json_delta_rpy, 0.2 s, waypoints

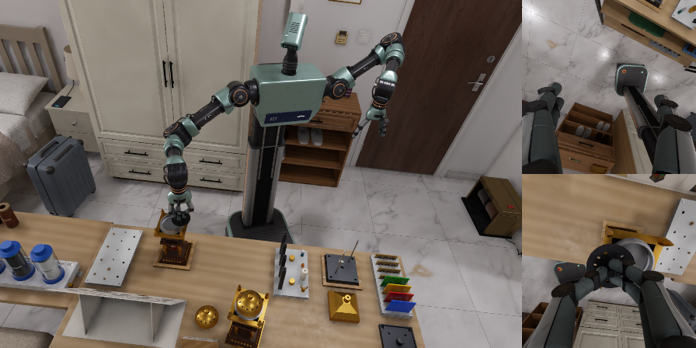R 452 -548 281, 0 0 -100, -13 -99 0, 1, tips 0 -10 146, 12 8 147, -12 8 147. L 314 325 481, 0 0 -100, 0 -100 0, 126, tips 0 75 145, 12 -74 147, -12 -74 147. Base. Camera 1401 -598 1377, -69 27 -67, 28 95 9

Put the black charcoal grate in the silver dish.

{"right": {"position": {"x": -11.7, "y": -31.3, "z": -13.2}, "rotation": {"roll": -0.4, "pitch": 0.3, "yaw": 2.0}, "grip": 0.00, "thumb": {"thumb_x": 0.0, "thumb_y": 5.6, "thumb_z": -2.3}, "index": {"index_x": 0.0, "index_y": -4.3, "index_z": -1.1}, "middle": {"middle_x": 0.0, "middle_y": -4.7, "middle_z": -2.1}}, "base": {"forward": 0.0, "left": -0.1, "turn_left": 0.0}}
